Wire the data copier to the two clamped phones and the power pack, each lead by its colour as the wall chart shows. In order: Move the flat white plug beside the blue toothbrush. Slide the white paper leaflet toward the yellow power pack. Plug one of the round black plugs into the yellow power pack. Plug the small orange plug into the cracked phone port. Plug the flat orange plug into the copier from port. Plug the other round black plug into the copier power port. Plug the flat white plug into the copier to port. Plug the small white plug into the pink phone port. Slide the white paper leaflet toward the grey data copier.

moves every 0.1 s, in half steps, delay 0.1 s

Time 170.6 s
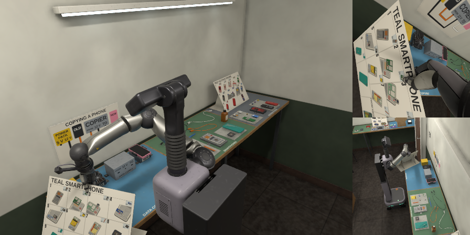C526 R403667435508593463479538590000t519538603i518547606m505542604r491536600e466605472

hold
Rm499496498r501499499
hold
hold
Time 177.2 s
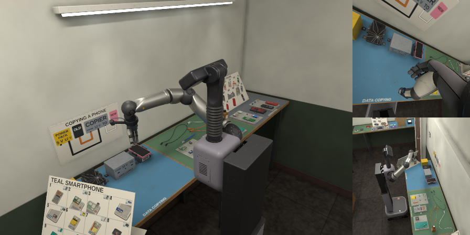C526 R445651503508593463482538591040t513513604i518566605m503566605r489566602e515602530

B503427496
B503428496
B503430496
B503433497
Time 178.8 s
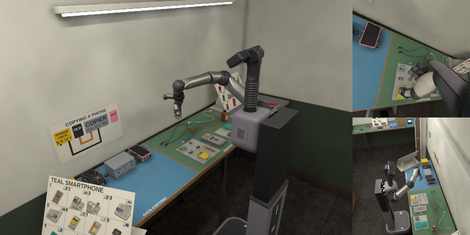C526 R496651565506593463485538591040t513513604i518566605m503566605r489566602e567602589

hold
hold
hold
Ri500501500
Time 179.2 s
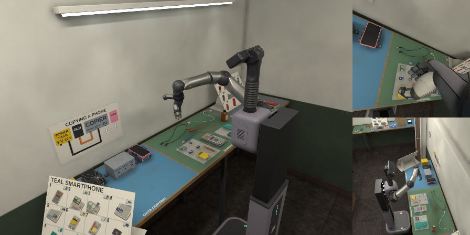C526 R496651564506593463485538591040t513513604i518566605m503566605r489566602e567602589

Rt500495501i499505501m500493497r500497499
Rt500488501i498514501m501479485r501482492
Rt500481500i496519499m502473468r502470475
Rt500482498i496517497m502480464r502474461
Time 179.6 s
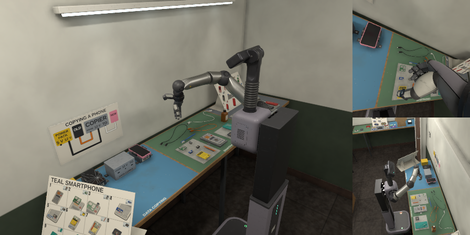C526 R495651564506593463485538591048t513501606i516580606m504544589r490547592e567602589

Rt500488498m501492475r502487463
Rm500498491r501497482
Rm500500496r500499494
Rr500500497
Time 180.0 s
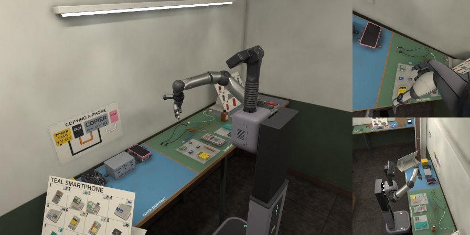C526 R495651564506593463485538591060t513490603i513589604m505536565r492533558e567602589

hold
hold
Ri500498501
Rt500508501i500489498
Rt500511497i500483490
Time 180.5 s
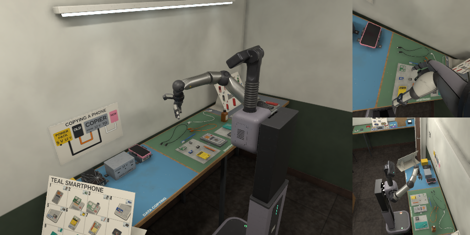C526 R495651564506593463485538591060t513490603i513589604m505537563r492533555e567602589

Rt500512493i500485487
Rt500512488i500490490
Rt500511489i501490496
Rt500512493i501490499
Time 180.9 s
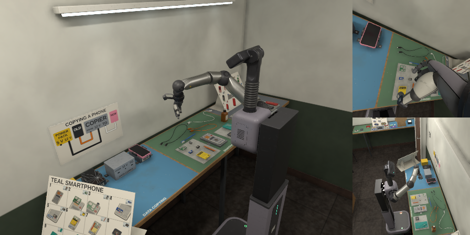C526 R495651564506593463485538591032t513507595i513568592m505537563r492533555e567602589

Rt501510497i501495500
Rt501506499i501496500
Ri500498500
hold
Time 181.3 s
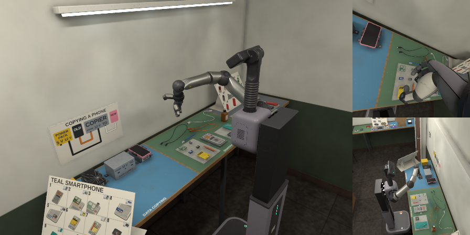C526 R496651564506593463485538591018t514518591i514559592m505537563r492533555e567602589

Rt500501500
Rt499500499i500498499
Rt500504499i501494498m500500498r500501499
Rt500501500i500501500m500500499r500501500
Rr500500501
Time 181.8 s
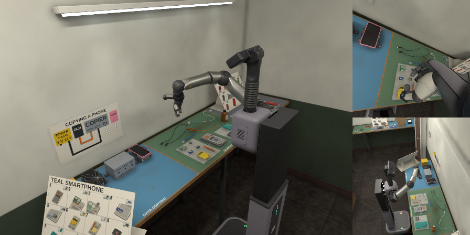C526 R495651564506593463485538591013t514520590i515555590m505537562r492534555e567602589

Rm500500501
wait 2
R498500498500498500500
R492504499495492503500
R482510501487484506500
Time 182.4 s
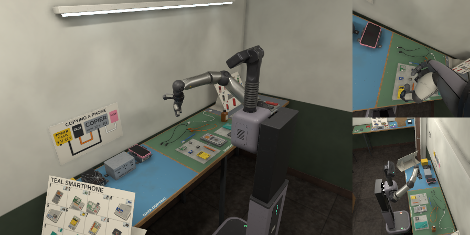C526 R495651564507593463484538591015t514520590i514559591m505537562r492534556e566603589

R466520507478472510500
R453528514471460517500e490558547
R441538525467452525500e490578557
R433546537466448535500e493596564
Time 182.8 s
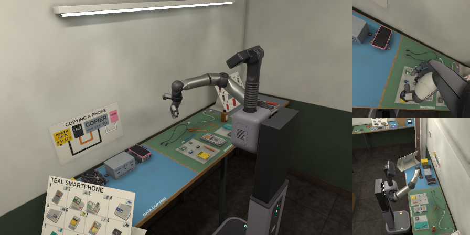C526 R489655565508587452465548580015t514520590i514559591m505537562r492534556e565612596

R430558557468448543500e499608565
R432570578473452550500e507620564
R439588599483458554500e517626558
R452604616495466556500e524632551
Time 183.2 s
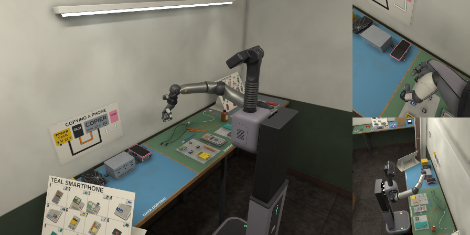C526 R478664574506579439434549558015t514520590i514559591m505537562r492534556e565626605

R466620628505474554500e534628540
R486630633514482549500e543626532
R503634628521490542500e549614522
R519630617525494533500e548596516
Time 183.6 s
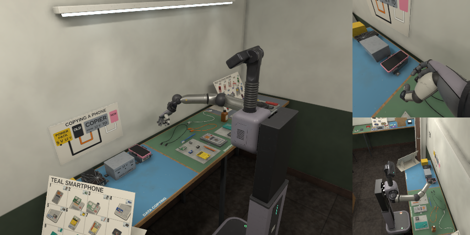C526 R470687598490579440412521542015t514520590i514559591m505537562r492534556e572654613

R526614598525498522500e541574509
R526590573522500516500e534558504
R520560548517500509500
R512532522
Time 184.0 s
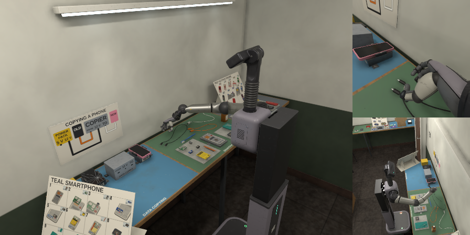C526 R474705615480584450410504542015t514520590i514559591m505537562r492534556e577664614

hold
hold
R500498498
hold
hold
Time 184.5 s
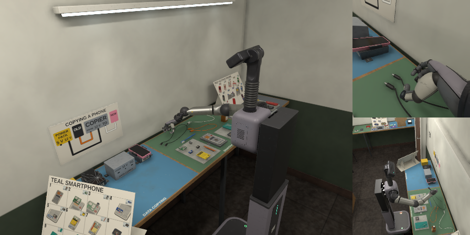C526 R475709618479586453409500542015t514520590i514559591m505537562r492534556e579666614

hold
hold
R499496496
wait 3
R498510489t500501500i500499500
R495522479500502502500t501505499i501495499m500500499r500500499
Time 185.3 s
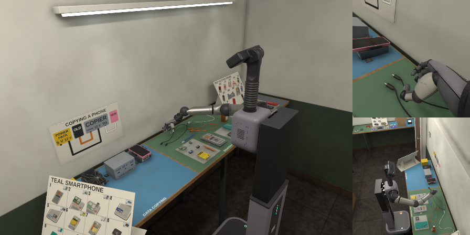C526 R475709618479586453409500542015t514520590i514559591m505537562r492534556e579666614

R492542464t500502500i500498500m499500500
R489554456500504502500t501506498i501495498m500500499r500500499
R488562451500504500500t500499501i500501501m500500501r500500501
R487560457500504500500t500499501r500500501
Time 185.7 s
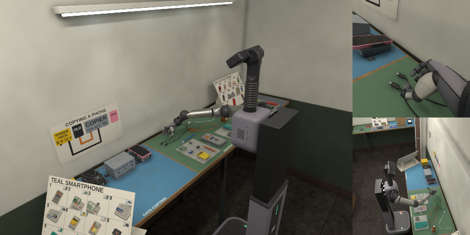C526 R473717612477585453410500544009t514524589i515555590m505536562r492534555e578670612

R491550468
R495534481
R497518491
R499508496
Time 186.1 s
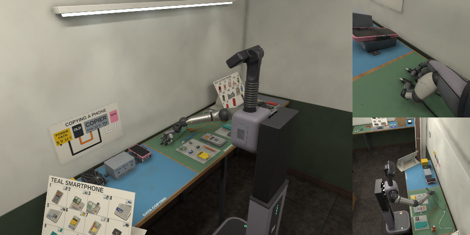C526 R472725607477585454411500545011t514522591i515557592m505536563r492534556e576672609

hold
R500498498
hold
hold
R500500498
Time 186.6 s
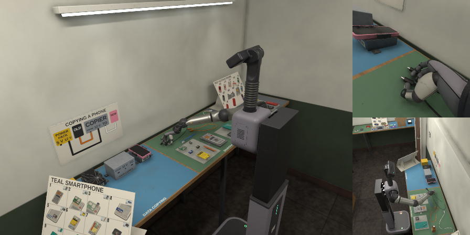C526 R472726607477585454411500545012t514522591i515557592m505536563r492534556e576673609

R500504498
R500506498
R500506498
R500506498
R500506498
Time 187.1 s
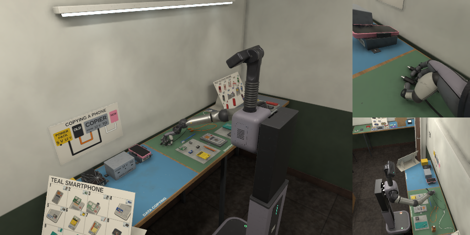C526 R472727607477585454411500545012t514522591i515557592m505536563r492534556e575673608

R500506498
R500506498
R500508498
R501508496
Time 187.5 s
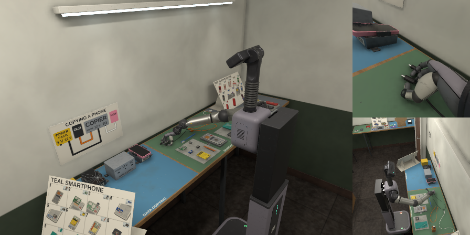C526 R471728607477585454411500545012t514522591i515557592m505536563r492534556e575674608

R500498498
Rr500500499
R500498498i499500500
hold
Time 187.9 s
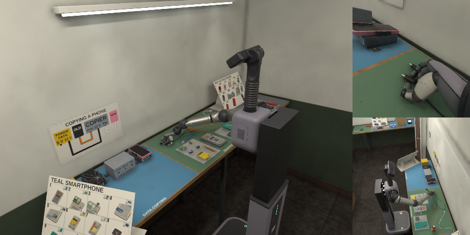C526 R471728607477586454411500545012t514522591i515557592m505537563r492534556e575674608

hold
hold
hold
hold
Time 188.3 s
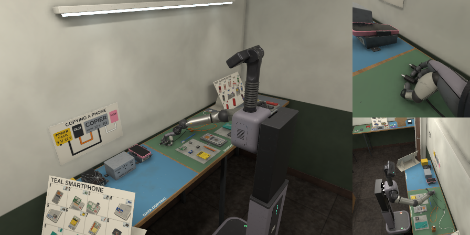C526 R472728607477586454411500545012t514522591i514557592m505536563r492534555e575674608

R501500496
R501504496
R501506496
R500508498
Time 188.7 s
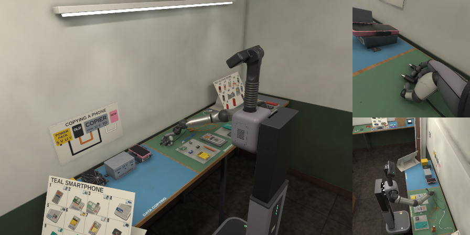C526 R472728607476585454411500545012t514522591i514557592m505536563r492534555e575674608

R500498498
hold
Rr500500501
hold
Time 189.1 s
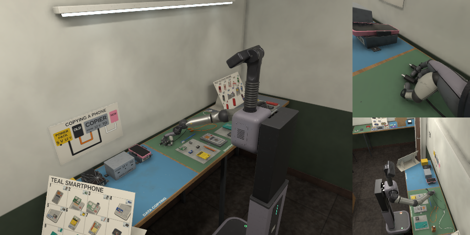C526 R472728607477586454411500545012t514522591i514557592m505536563r492534555e575674608

hold
Rm500500499
hold
R500500498
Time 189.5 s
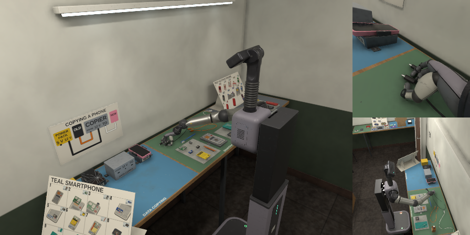C526 R472728607477586454411500545012t514522591i514557592m505537562r492534556e575674608

R500502498m500500501
R500504498m500500501
R500506498
R500510498
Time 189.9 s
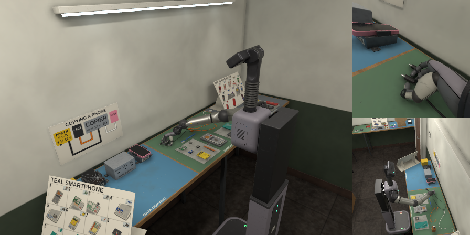C526 R472728607476585454411500545012t514522591i514557592m505536562r492534556e575674608

R500498498
hold
hold
hold
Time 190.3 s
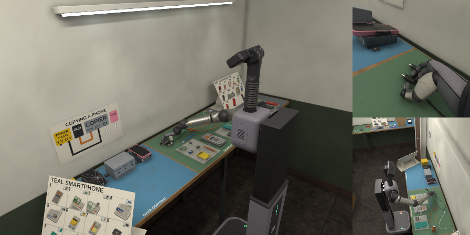C526 R472728607477586454411500545012t514522591i514557592m505536562r492534556e575674608

hold
hold
hold
R501500496t500505500i501495500
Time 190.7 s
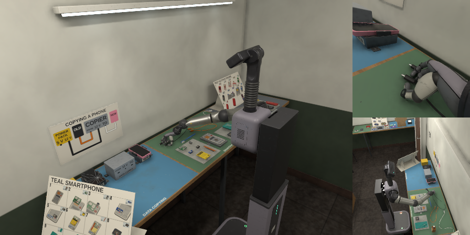C526 R472728607477586454411500545012t514522591i514557592m505536562r492534556e575674608

hold
R500502498i501495500
R500502498502502500500i500495500
Rt500501500i500495500
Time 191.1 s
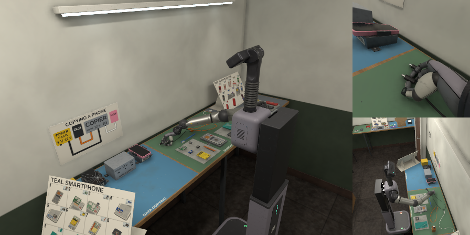C526 R472728607477585454411500545005t515526591i515552592m505536562r492534556e575674608

Rt500501500i501495500
Rt500498500i500499499
Rt501509495i502489494m500500499r500500498
Rt502519489i504481487m500500497
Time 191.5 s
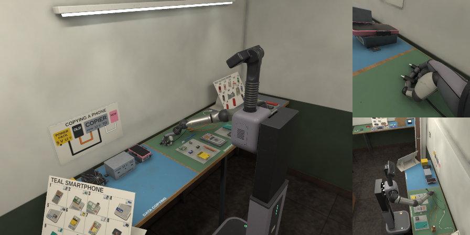C526 R472728607476586455411499546003t515527591i516549592m505536562r492534556e575674608

Rt504525484i506478482r500500497
Rt502521488i504482487m500500497
Rt502516491i503486490m500500497r500500498
Rt501512494i502489494r500500498
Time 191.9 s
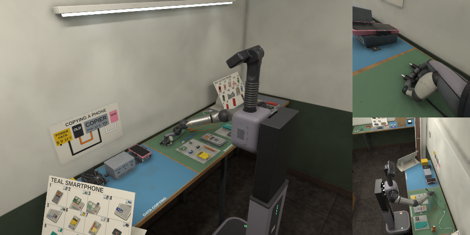C526 R472729607476586455411500546000t515528590i516546591m505536559r492534553e575674608

Rt501511495i502490494m500500497r500500498
Rr500500498
Rt501514493i502487492m500500498r500500498
Rt502513493i503488492m500500498r500500498
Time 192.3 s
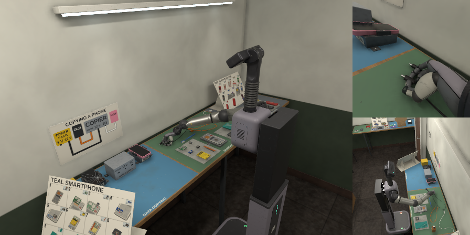C526 R472728607476586455411500546001t515528590i516546591m505536556r492534551e575674608

Ri503487492r500501498
Ri502488492m500501498r500501498
R500494498t501511495i502490494
R500488498m500501499r500501499
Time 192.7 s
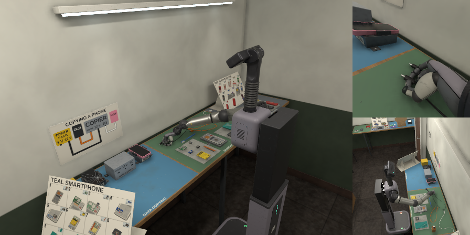C526 R472729607476586455411499546001t515528590i516546591m505537553r492535548e575674608

R500474498
R500456498
R500434498
R501412496502502502500
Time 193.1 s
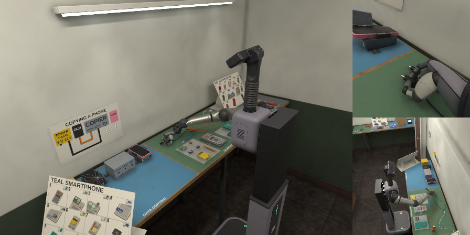C526 R472724607476586455411499546001t515528590i517546591m505538553r492536547e576671611

R503392494503504507500
R505378495507506509500e525450535
R505368493506508511500t502512493i502488492r500501500e525452531
R505362493508508512500e520450526
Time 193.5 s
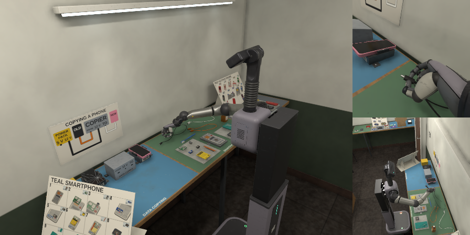C526 R472708607473586457412496548001t515528590i517546591m505538553r492536547e579664615

R505362493508510512500t502511495i502490494e517448521
R505362493508510512500e511448516
R503362492508510512500
R503362492508508512500
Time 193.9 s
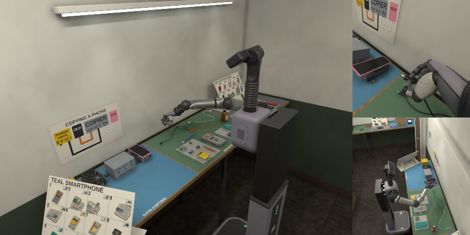C526 R472680606463585464416486553001t515528590i516546591m505538553r492537547e583653620

R505362493508508513500
R506362491508508513500e501448504
R506360491510508516500
R506362491513508516500
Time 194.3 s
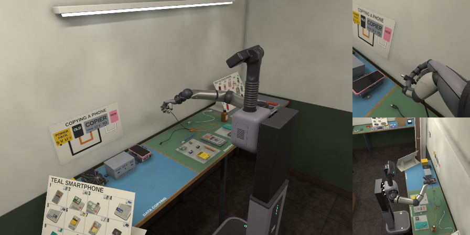C526 R473656606454584470421477557001t515528590i516546591m505538553r492537547e584643621

R506362489517506521500
R508362489520504524500e499450494
R508362489524504528500e503458494
R508364489526504529500e501456492
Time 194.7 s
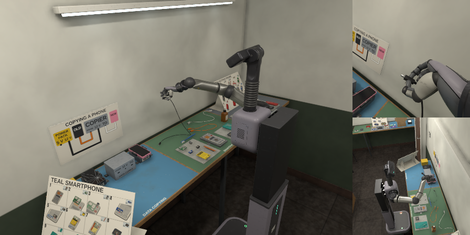C526 R474634605444580479426463557001t515528590i516546591m505538553r492537547e584635620

R508364487525504531500e500452490
R508364487524504528500e500454488
R508364489524504528500e498456486
R508364489524504528500e497456483
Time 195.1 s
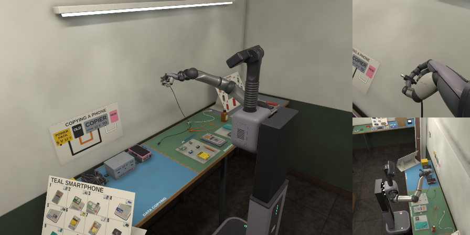C526 R475610604430571492436443551001t515528590i516546591m505538553r492537547e584627618

R508366487526504529500e493454479
R508364489525504531500e492454476
R508364489525504531500e490454474
R508364489523504530500e489454472
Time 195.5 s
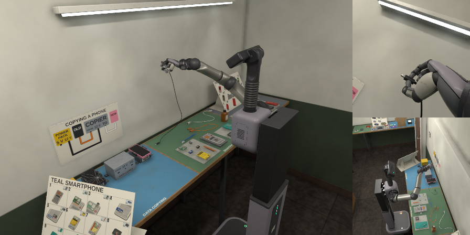C526 R476582602417556505450424541001t515528590i516546591m505538552r492537547e582616614

R508366489524504528500t501513493i502489493e487454467
R508366489524504528500e484454463
R511374484524504526500t502515492i503486491e486456461
R520386475520506524500t503517490i503484489e492460464
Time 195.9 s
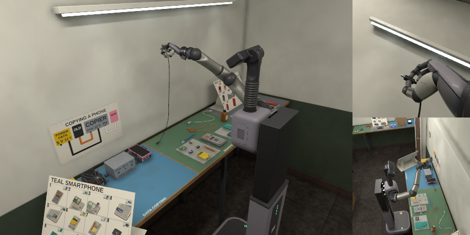C526 R477558601409540514465411530001t515528590i517546591m505538553r492537547e579608607

R537406460513510516500t503520488i503483487
R559430441505514509500
R578454422498516502500t502515492i503487491m500501499r500500499
R590474410491518494500t501511494i502490494e532458481
